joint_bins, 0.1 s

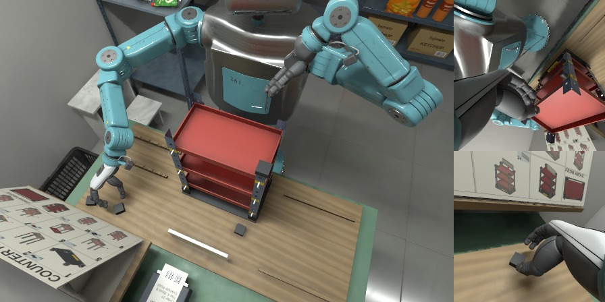R joints 88 43 -91 82 43 -57 105, 684 -266 914, 29 32 -90, 75 -66 0, 43, tips 15 18 124, 24 76 126, 6 76 126. L joints 121 49 -49 127 -57 92 86, 341 132 1260, 79 -41 -46, 58 27 77, 16, tips 15 -31 125, 24 -62 125, 6 -62 125. Torso joints 277. Base. Camera 834 218 1785, -46 -20 -86, -39 92 -1

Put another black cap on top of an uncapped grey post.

126 128 128 127 127 129 129 115 128 128 128 128 128 128 128 128 128 128 128 128 128 128 128 128 44 128 128 128 128 128 128 128 128 128 128 128 128 128
